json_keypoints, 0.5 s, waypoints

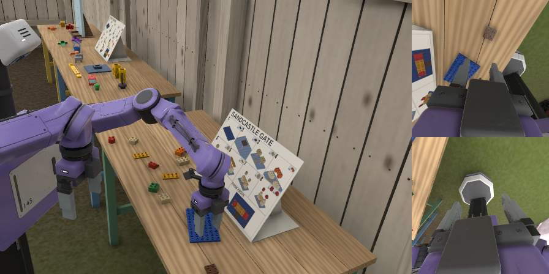R 341 -110 1011, 0 0 -100, 0 -100 0, 94. L 600 81 850, -1 0 -100, -64 -77 0, 48. Base. Camera 779 -699 1551, -22 86 -46, 96 28 6
{"right": {"points": [341.1, -109.5, 1130.5, 341.2, -52.6, 1010.5, 341.3, -166.6, 1010.5]}, "left": {"points": [601.2, 81.1, 970.1, 578.7, 55.3, 850.2, 621.7, 107.5, 850.0]}, "base": [0.0, 0.0, 0.000]}

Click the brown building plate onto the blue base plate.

{"right": {"points": [341.2, -109.5, 1130.5, 341.2, -52.5, 1010.5, 341.3, -166.5, 1010.5]}, "left": {"points": [629.6, 32.0, 908.4, 603.6, 11.2, 788.2, 656.8, 53.0, 788.5]}}
